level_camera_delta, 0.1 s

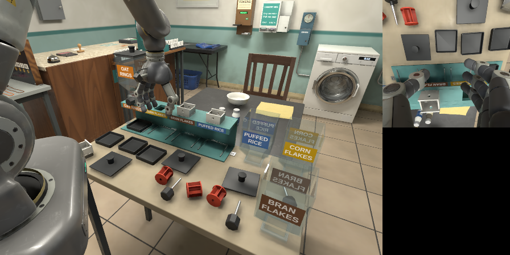R -122 323 737, -2 100 2, -83 -3 56, 71, tips 0 -48 176, 30 46 178, 0 46 178, -30 46 178. Base. Camera 512, 0 48 88, 100 0 0

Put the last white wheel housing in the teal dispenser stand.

R451513492500503501501t500500500i500500500m500500500r500500500
